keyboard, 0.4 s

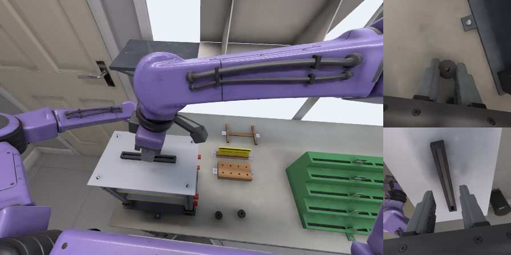R -103 329 192, -30 95 3, -9 0 -100, 38. L -165 615 365, 36 90 -24, -57 0 -82, 25. Base. Head 6 52. Camera 654, 0 78 62, 100 0 0

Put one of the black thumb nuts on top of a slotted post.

L> r4 x10
